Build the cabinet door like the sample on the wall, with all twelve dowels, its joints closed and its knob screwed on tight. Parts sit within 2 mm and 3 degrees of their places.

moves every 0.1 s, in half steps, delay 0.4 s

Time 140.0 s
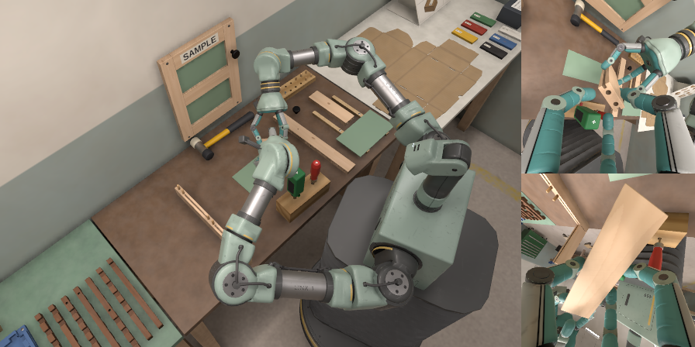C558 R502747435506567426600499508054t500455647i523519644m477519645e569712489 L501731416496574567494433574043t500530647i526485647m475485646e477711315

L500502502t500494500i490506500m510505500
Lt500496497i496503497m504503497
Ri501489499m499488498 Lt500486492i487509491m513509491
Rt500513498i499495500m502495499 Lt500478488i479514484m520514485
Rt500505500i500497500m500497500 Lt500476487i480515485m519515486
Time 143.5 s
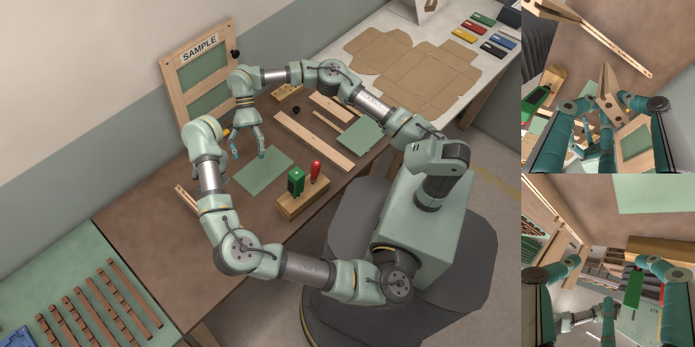C558 R484763435511568428599494510088t500448646i544526646m455526646e549721475 L454739396500600507415504448012t500522646i507492642m493493642e482700329

L495516493
R504496497
hold
hold
hold
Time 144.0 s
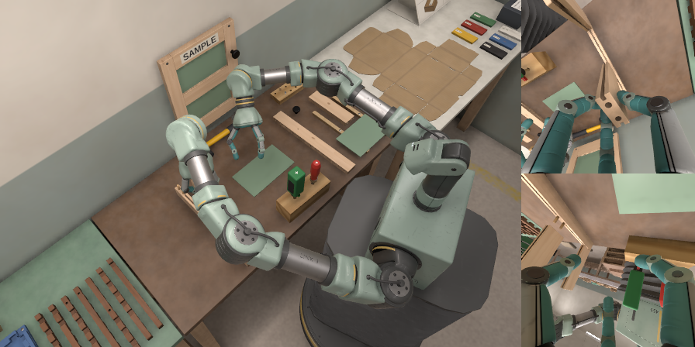C558 R484763435511568428599494510088t500448646i544526646m455526646e549721475 L449744394500600500428500431013t500522646i507492642m493493642e482701333

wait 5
L500504502
L497514505
L497522505
L498524502
L502526500
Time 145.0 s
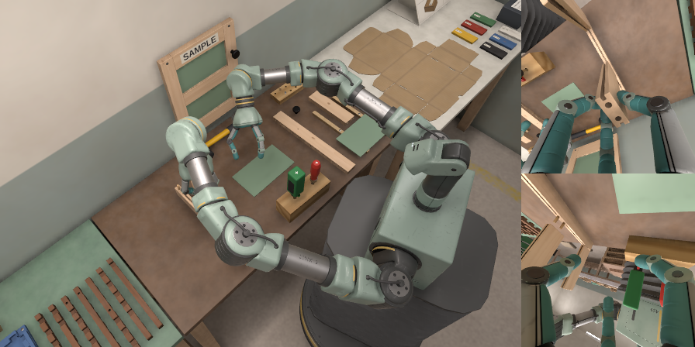C558 R484763435511568428599494510088t500448646i544526646m455526646e549721475 L449744394500600500427500431013t500522646i507493642m493493642e482701333

L504526497
L504524497
L502524498
L500524500
hold
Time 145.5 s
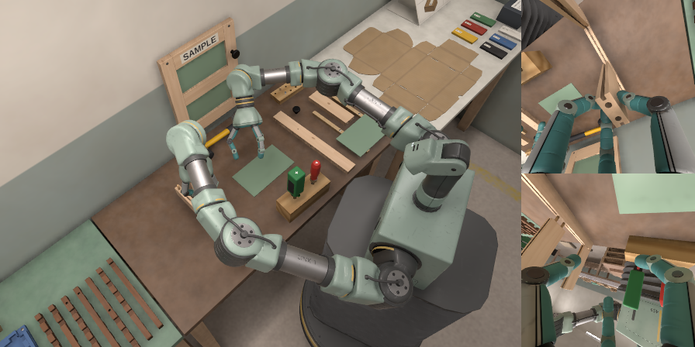C558 R484763435511568428599494510088t500448646i544526646m455526646e549721475 L448749395500600500427501431013t500522646i507493642m493493642e481704333

hold
hold
hold
hold
hold
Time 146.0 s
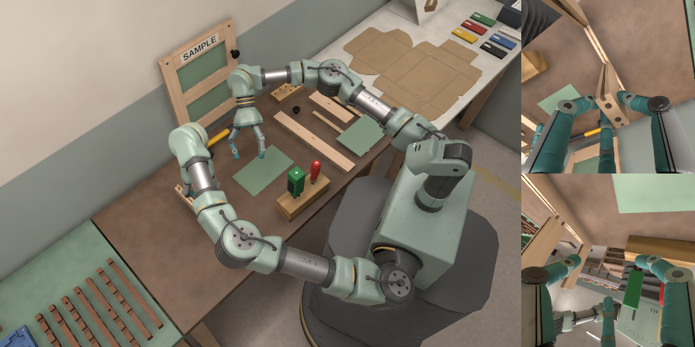C558 R484763435511568428599494510088t500448646i544526646m455526646e548721475 L449750395499600501427500431012t500522646i507493642m493493642e480705332

Lt500484493i499508498m501508498
Lt500499500i499500500m501500500
Lt500502500i501499500m499499500
Lt500503500i503499500m497499500
Lt500503500m496499500
Li503500500
hold
Lt500499499i501500500m499500500
L503512495t500506500i512494502m488495502
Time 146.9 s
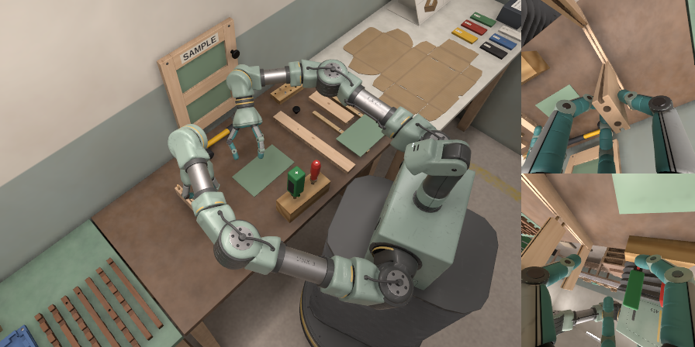C558 R484763435511568428599494510088t500448646i544526646m455526646e548721475 L448753395500600500427500431018t500525646i509491642m492491642e480706332

L503540494t500515500i521490503m478490503
L505562491500502500500t500513501i521490504m479490504
L505574491t500509500i515493502m485493502
L505570493t500503500i508497501m492497501
L503562495
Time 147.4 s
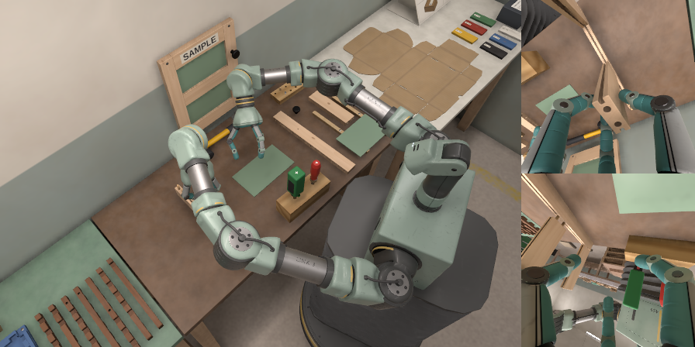C558 R484763435511568428599494510088t500448646i544526646m455526646e549721475 L448753395500600500427500431029t500529646i515488643m485488643e479708331

L504552497500500502500
L504546497
L504546497
L502552498498500498500i501500500
L500554498
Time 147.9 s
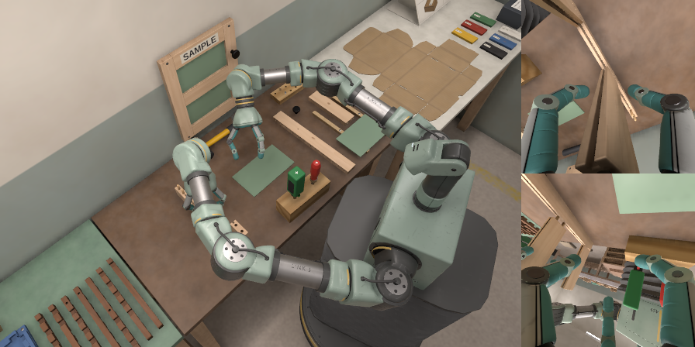C558 R484763435511568428599494510088t500448646i544526646m455526646e549721475 L449767393500600500427500432064t500541646i534480646m466480646e476716328

L498558498
L500562498
L499564496
L499564496
hold
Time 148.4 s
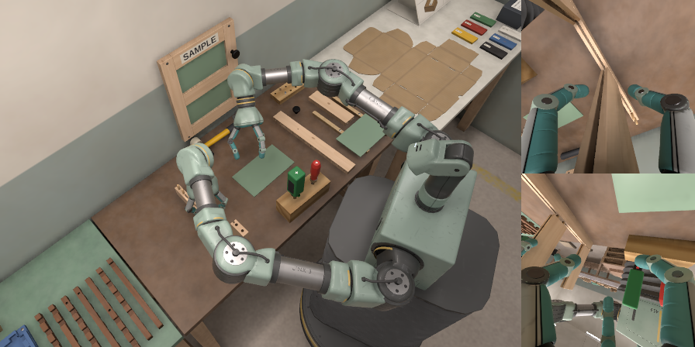C558 R485762435511568428599494510088t500448646i544526646m455526646e548721475 L449770394499600501427500432065t500541646i535480646m465480646e476718328

hold
hold
hold
hold
hold
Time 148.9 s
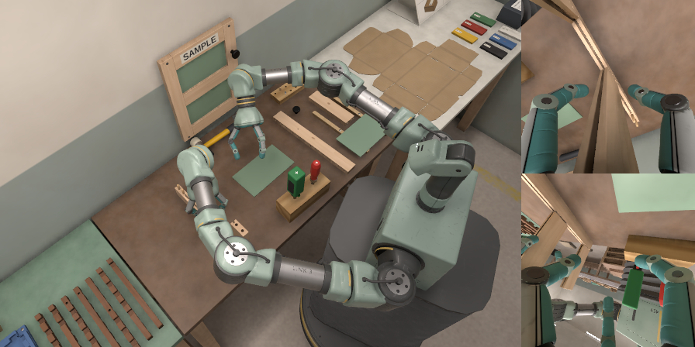C558 R485762435511569428599494510088t500448646i544526646m455526646e548721474 L449771394498600501427499432065t500541646i535480646m465480646e476719329

hold
hold
hold
R494502499
R492502501
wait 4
R517506520503492508500t500499500i502500500m499500500 L501534496
R538514543508484517500 L501510496
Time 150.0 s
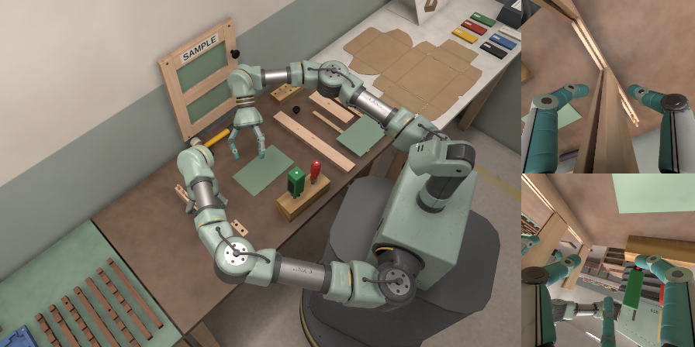C558 R484763435511569428599494510088t500448646i544526646m455526646e547721474 L449771394498600501427499432065t500541646i535480646m465480646e476719329

R569520575514472528500 L502480498
R592526598519462538500 L504448499
R611528614522454543500 L504406499
R622528618524450543500e617482574 L508368499
R626528620524448543500e616482565 L508356497
R626530620524446539500e615486555 L508366497
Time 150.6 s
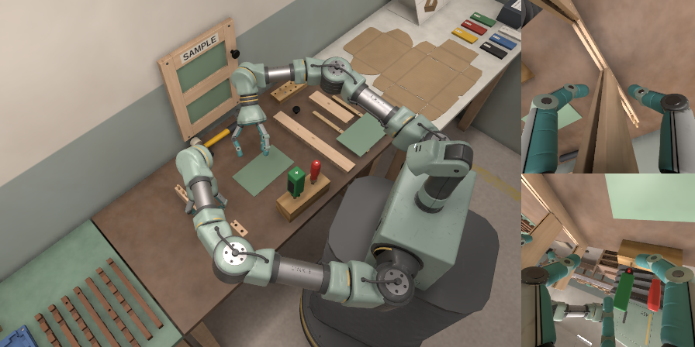C558 R490765443511573432598503519090t500447646i546526646m455526646e557720482 L448771393500600500427500432065t500541646i535480646m465480646e476717329

R622534620525444537500 L504394497
R618534623525442535500 L502424498
R618534621527442533500 L500454498
R618534621526440529500
R620532621528440526500
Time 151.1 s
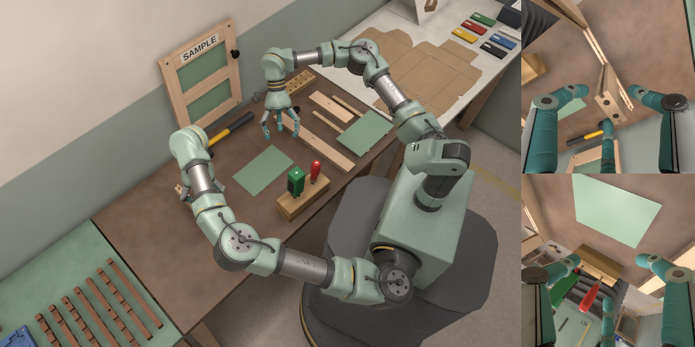C558 R513772467508585448582525552090t500447646i546526646m455526646e582717496 L449747393500600500427500432065t500541646i535480646m465480646e482701332

R620532621528438524500
R620532621527436522500
R620534621527436520500
R620534619529436516500
R618534619530436514500
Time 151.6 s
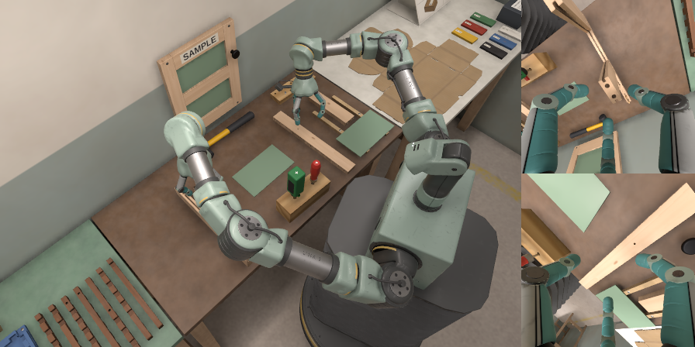C558 R538780495505595469544526586090t500447646i546526646m455526646e606718503 L449739394500600500427500432065t500541646i535480646m465480646e484698334

R613532613528438510500
R603528605527442508500
R584522583521454505500
R561514560517466504500
R537508535510478501500
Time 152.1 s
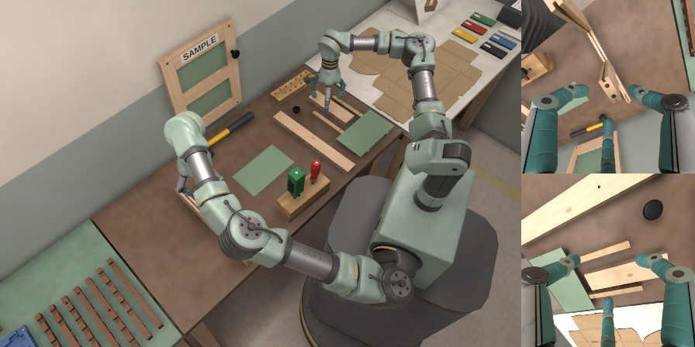C558 R561788520502599489501511599090t500447646i546526646m454526646e627723503 L449739394500600500427500432065t500541646i535480646m465480646e484698334

hold
hold
hold
hold
L504498497
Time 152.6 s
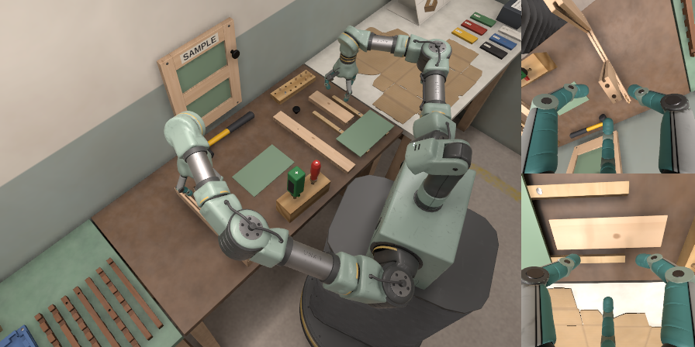C558 R573791533500600500477501597090t500447646i546526646m454526646e636727502 L449739394500600500427500432065t500541646i535480646m465480646e484698334

hold
hold
hold
hold
hold
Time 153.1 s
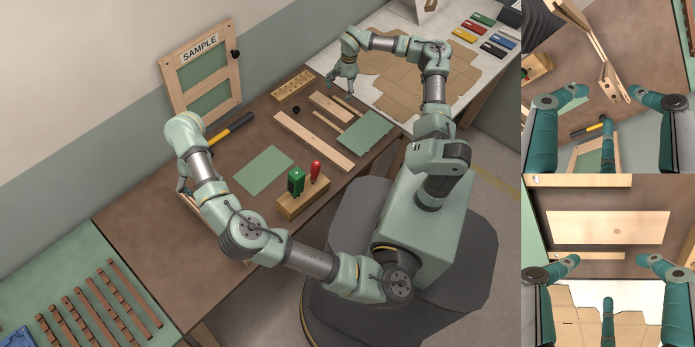C558 R573791533500600500477500597090t500447646i546526646m454526646e636727502 L449739394500600500427500432065t500541646i535480646m465480646e484698334

R503496495 L501498496
R505494495 L501498494
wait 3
R502498498
R502516498
R502536498
R502550498
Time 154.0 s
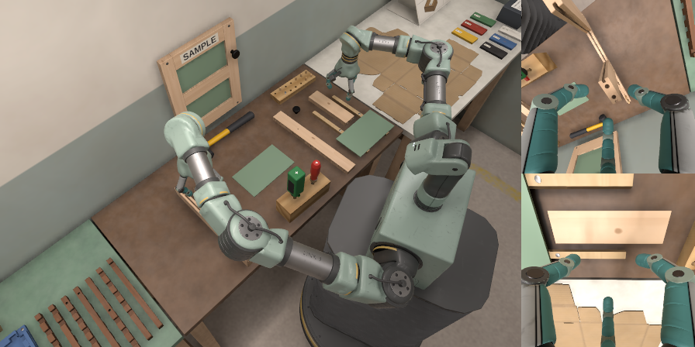C558 R574791533500600500477500597090t500447646i546526646m454526646e637728501 L449739393500600500427500432065t500541646i535480646m465480646e483698334

R500552498
R497548496
R497540494
R492526487
R488508484
R490474487
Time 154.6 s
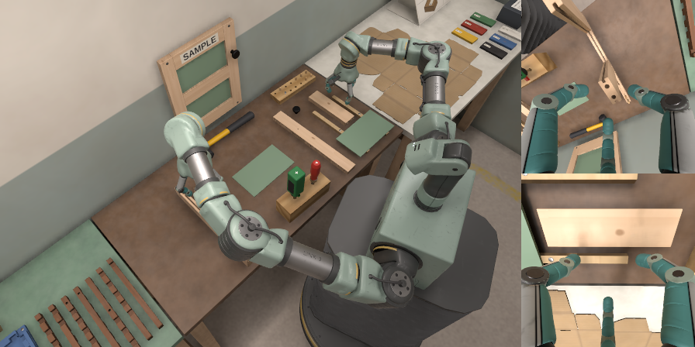C558 R574799533501600500477500597090t500447646i546526646m454526646e636729502 L449739393500600500427500432065t500541646i535480646m465480646e483698334

R497446494
R502432500
R504436499500500502500
R504454499
hold
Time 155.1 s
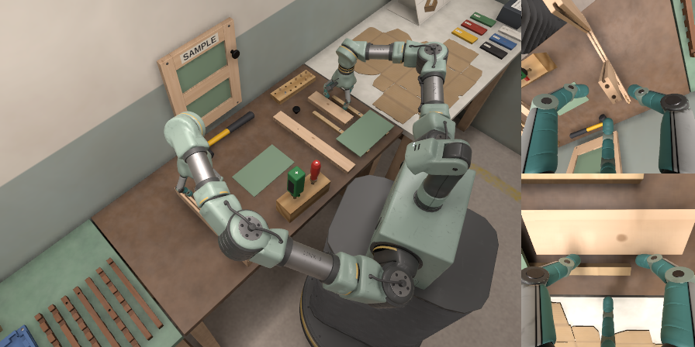C558 R572800532501600500477500597090t500447646i546526646m454526646e635729502 L449739393500600500427500432065t500541646i535480646m465480646e483698334

hold
hold
hold
R499466496
R499438496
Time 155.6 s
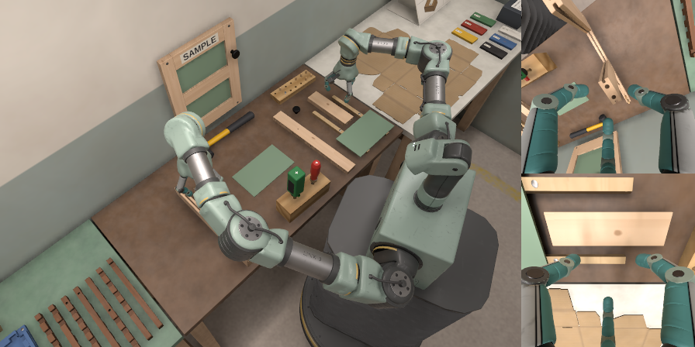C558 R573792532500600500477500597090t500447646i546526646m454526646e637728502 L449739393500600500427500432065t500541646i535480646m465480646e483698334

R499422496
R501428496
R502450498
hold
R502486498
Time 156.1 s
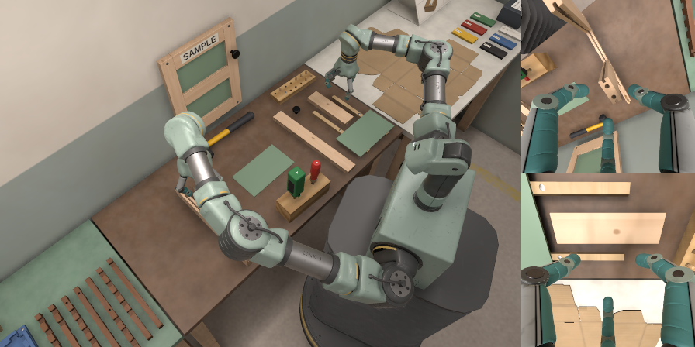C558 R572786532499600500477500597090t500447646i546526646m454526646e637727501 L449739393500600500427500432065t500541646i535480646m465480646e483698334

hold
hold
hold
B500501499
B503506491
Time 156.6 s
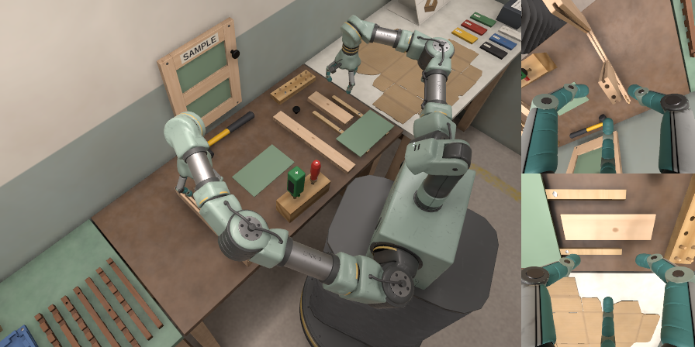C558 R572780532500600500477500597090t500447646i546526646m454526646e636725501 L449739393500600500427500432065t500541646i535480646m465480646e483698334

B508515477
B514526460
B519535446
B522542436
B524546431
B525546430
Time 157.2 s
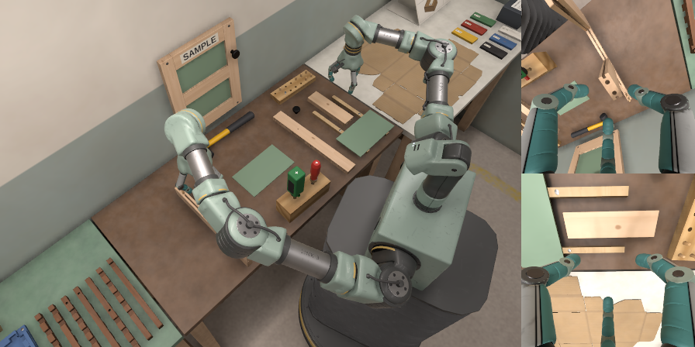C558 R577780531499600500481500598090t500447646i546526646m454526646e640725495 L448739398499600500424499435065t500541646i535480646m465480646e477698337

B524543433
B521538441
B517530453
B511520468
B505510485
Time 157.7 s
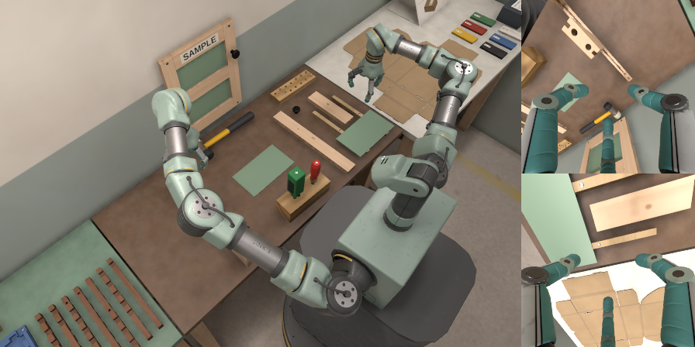C558 R595779517500600500505500600090t500447646i546526646m454526646e649725467 L437740419500600500411500455065t500541646i535480646m465480646e452698355

hold
hold
hold
hold
hold
